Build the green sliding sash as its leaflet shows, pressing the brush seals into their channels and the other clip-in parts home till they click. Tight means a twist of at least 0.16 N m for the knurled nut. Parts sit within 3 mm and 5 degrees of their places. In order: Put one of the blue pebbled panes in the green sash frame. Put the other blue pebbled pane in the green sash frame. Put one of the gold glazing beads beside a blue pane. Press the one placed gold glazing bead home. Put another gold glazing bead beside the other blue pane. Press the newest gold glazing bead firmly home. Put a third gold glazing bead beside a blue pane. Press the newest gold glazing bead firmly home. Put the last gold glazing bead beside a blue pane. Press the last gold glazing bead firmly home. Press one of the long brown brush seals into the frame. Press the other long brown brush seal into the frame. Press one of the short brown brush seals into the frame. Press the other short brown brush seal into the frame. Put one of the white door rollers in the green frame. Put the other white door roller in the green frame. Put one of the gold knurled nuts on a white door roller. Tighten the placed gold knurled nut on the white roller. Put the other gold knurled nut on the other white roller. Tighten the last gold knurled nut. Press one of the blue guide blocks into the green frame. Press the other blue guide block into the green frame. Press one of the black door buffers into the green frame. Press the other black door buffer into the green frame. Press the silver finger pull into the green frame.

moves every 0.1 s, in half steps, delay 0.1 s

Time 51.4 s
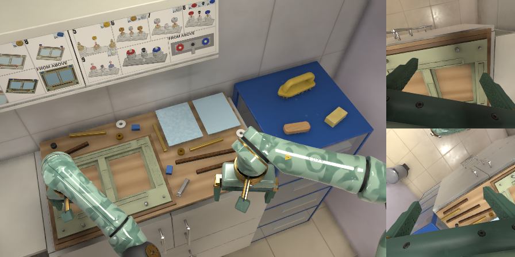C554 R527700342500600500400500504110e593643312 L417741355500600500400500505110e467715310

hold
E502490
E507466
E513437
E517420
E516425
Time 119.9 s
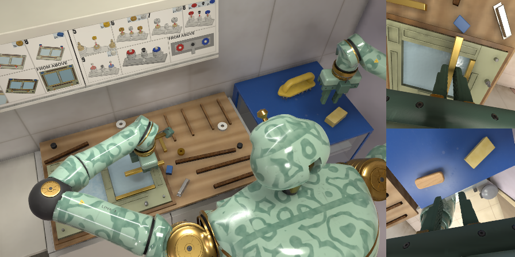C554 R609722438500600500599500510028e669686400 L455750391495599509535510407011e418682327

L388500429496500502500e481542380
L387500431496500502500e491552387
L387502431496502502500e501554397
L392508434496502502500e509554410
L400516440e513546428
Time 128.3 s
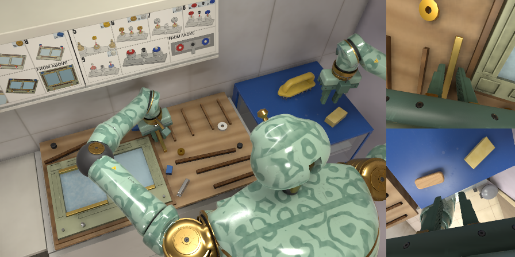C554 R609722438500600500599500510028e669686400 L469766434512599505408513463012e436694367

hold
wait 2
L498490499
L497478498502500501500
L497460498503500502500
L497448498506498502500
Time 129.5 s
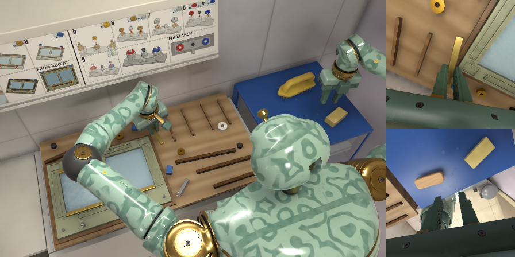C554 R609722438500600500599500510028e669686400 L462751430502599516425512434011e430685357

L440496464494406498500
L440498464494406498500
L440502464494406498500
L441506465495406496500
L445514467496412495500
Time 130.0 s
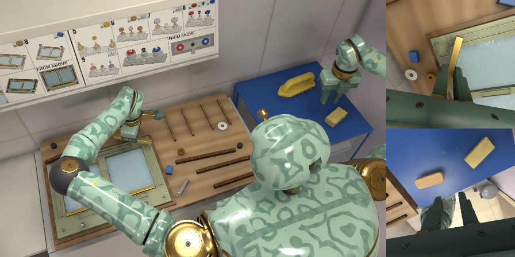C554 R609722438500600500599500510028e669686400 L446751421494599509502509400011e425686349

L458530477497436498500
L472542487498462499500
L488540496500484500500
L496526499
L500512500500500500500
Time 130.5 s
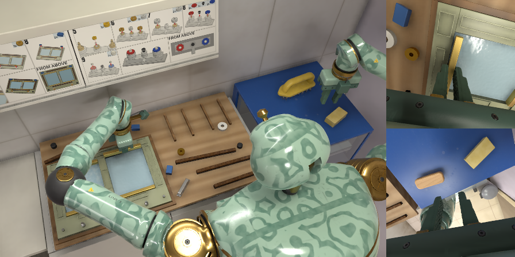C554 R609722438500600500599500510028e669686400 L439760417494600505534507406011e423691347

hold
hold
hold
L501504498504500501500
L501508498506500502500
L501510498
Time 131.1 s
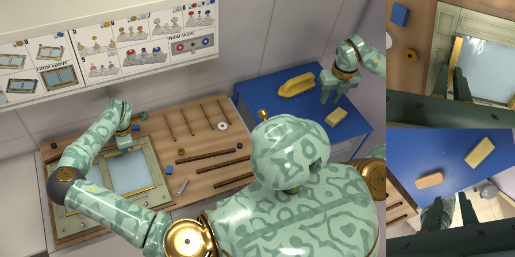C554 R609722438500600500599500510028e669686400 L439761417493600507534509407011e422692346

L501508498
L503504500
L504502501501500498500
L502502501504500495500
L500504500503500492500
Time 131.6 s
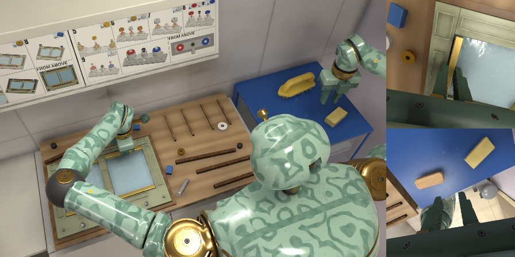C554 R609722438500600500599500510028e669686400 L440763418494599508534510407011e422693345

L499502502502500494500
hold
L499500502
hold
hold
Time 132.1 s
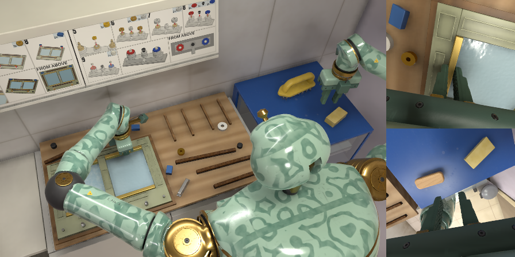C554 R609722438500600500599500510028e669686400 L439763418497600509535510407011e422694345

hold
L501498498500500500510
L501498498500500500506
hold
hold
L498496499496500499500
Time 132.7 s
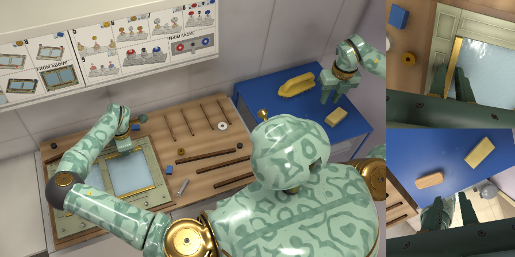C554 R609722438500600500599500510028e669686400 L439763418497600509535510407017e422694345

L498490499486500495500
L501490491485500494500
L502494480491500496500
L502504477
L501514486
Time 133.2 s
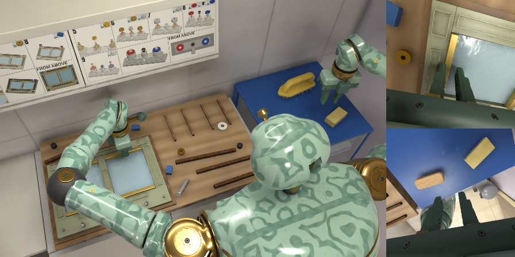C554 R609722438500600500599500510028e669686400 L440762415500600501535501406017e422693346

L501522496
L501524498
L501530498
hold
L500520497
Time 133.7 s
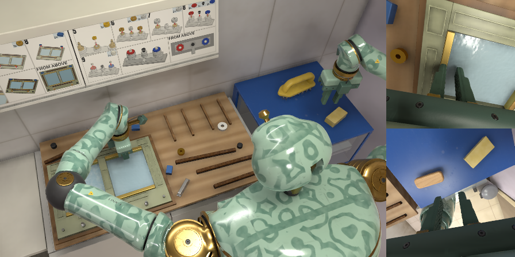C554 R610722437500600500599500510028e669686400 L440763414499600503535503406017e422693345

L500504497
L500494497
hold
hold
hold
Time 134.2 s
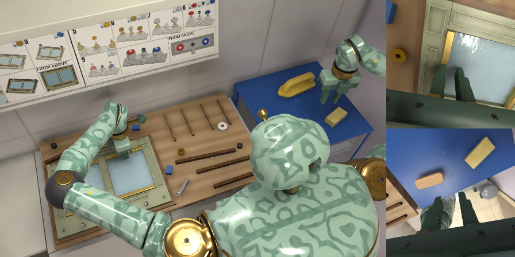C554 R609722438500600500599500510028e669686400 L440763414500600501535501406017e422693345

hold
L500488500500500500504
L500476500
L503458500
L513448499e502468497
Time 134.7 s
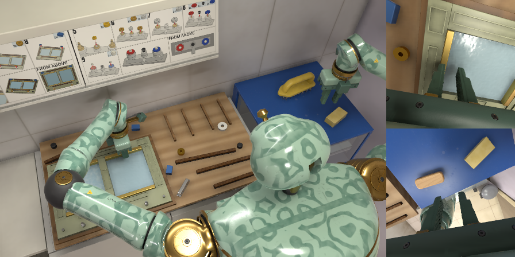C554 R609722438500600500599500510028e669686400 L440758414500600501535501406021e422691345

L548452495
L586464491500502500500
L616480490
L630494488499502502500
L637500488
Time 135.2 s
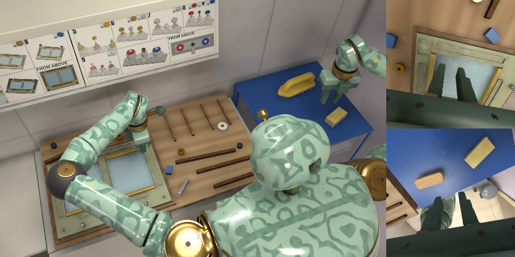C554 R609722438500600500599500510028e669686400 L463750413500600501534502406021e426685351

L638500487498502499500
L638500487
L638500487501502498500
L640500488501502498500
L639500489
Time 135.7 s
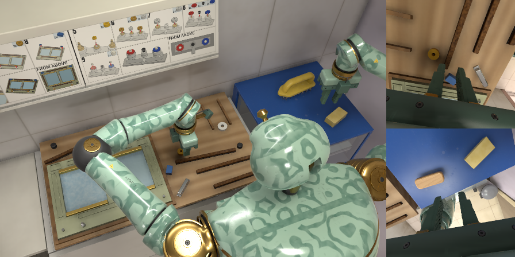C554 R609722438500600500599500510028e669686401 L499750410499600501532502405021e440686369

L639502489498502499500
L630508488
L596526491501502498500
L558544495
L524542498
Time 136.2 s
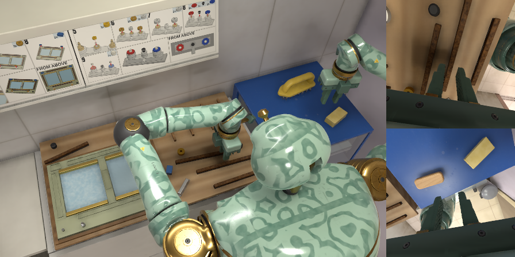C554 R610722438500600500599500510028e669686400 L527755408499600501531501405021e460690383

L507530497
L500514500
hold
hold
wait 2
L500506500
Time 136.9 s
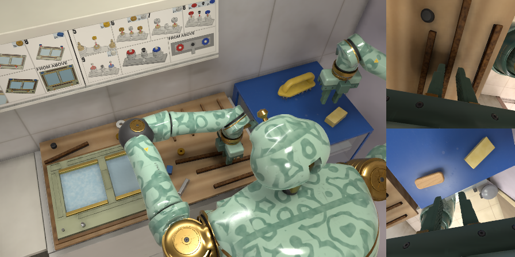C554 R609722438500600500599500510028e669686400 L528760408500600501531501405021e461692384

L500514500
L501524498
L501528498
L500526500
L500518500
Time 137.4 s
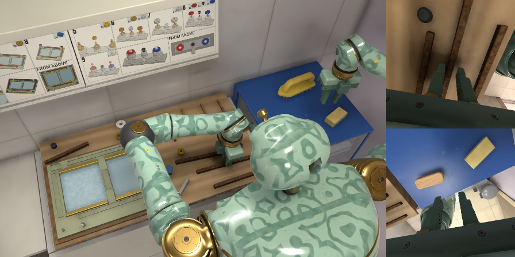C554 R609722438500600500599500510028e669686400 L528765408500600501531501405021e461696384

hold
hold
hold
L500500497500502500479
hold
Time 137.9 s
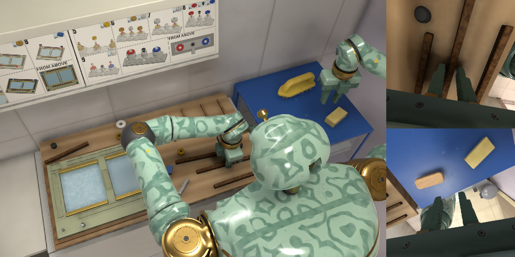C554 R609722438500600500599500510028e669686400 L528767408500600501530501405012e461697384

hold
L500500500
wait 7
L500492500
L500480500
L498462499
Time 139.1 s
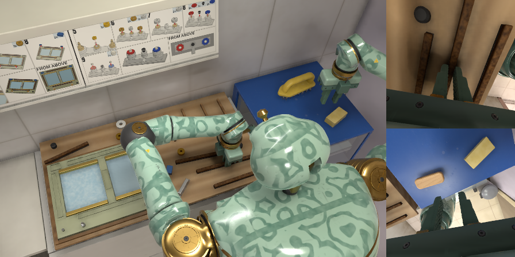C554 R609722438500600500599500510028e669686400 L528765408500600501530501405011e461695384

L497448498
L489442495
L474446488
L440460474502498501500
L408476460503498502500
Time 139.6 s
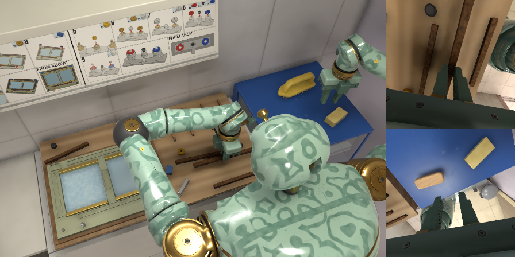C554 R610722438500600500599500510028e669686400 L521752405500600502530502405011e454687380

L389488452503498502500
L382496449502498504500
L380500447502498504500
L380500447502498504500
L379500449502498504500
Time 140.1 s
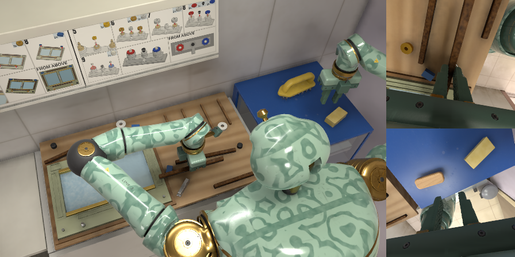C554 R609722438500600500599500510028e669686400 L491751392498600506532506405011e429684356

L377502448502498504500
L378502446502498504500
L380500447504498505500
L380500447
L380500447502498504500
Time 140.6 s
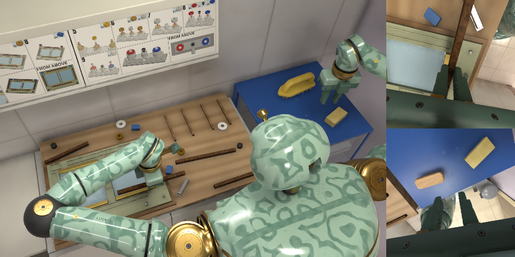C554 R609722438500600500599500510028e669686400 L460751378495599509533510406011e416689319

L380504450502498504500
L388510453502500504500
L417526467502500504500
L449542482
L474540496
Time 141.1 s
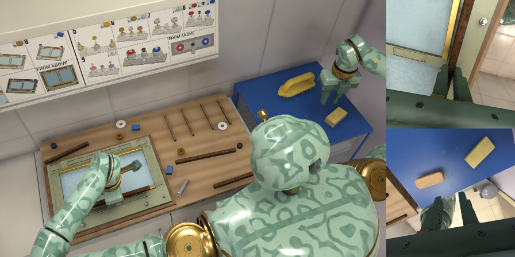C554 R609722438500600500599500510028e669686400 L436756369493599511533513407011e417698294

L490528500
L497514500
hold
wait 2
L498502499
L495506496499498502500
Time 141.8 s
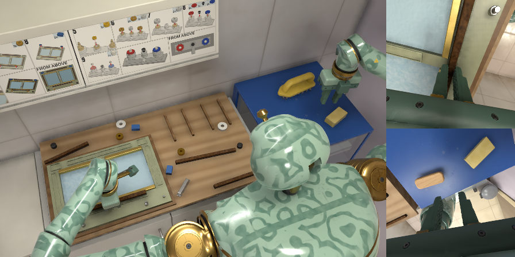C554 R609722438500600500599500510028e669686400 L434760369493599511533513407011e417699294

L495508496
L498506499
L504504498
L505504496496500499500
L504506498487500493500
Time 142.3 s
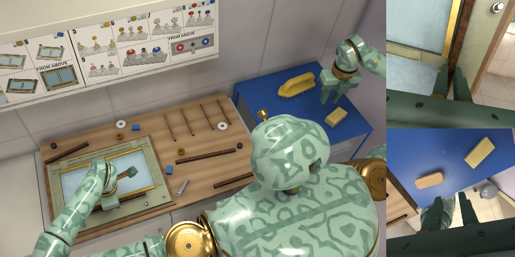C554 R609722438500600500599500510028e669686400 L434761368493599510534512407011e417699294

L502508501481500489500
L500506500487500491500
L500502500
hold
hold
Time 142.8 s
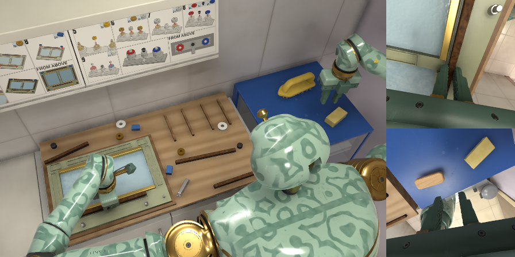C554 R609722438500600500599500510028e669686400 L434763368499600501535501406011e416698299

L498508499
L500516497
L500522497
L498530496
L497530498498500499500
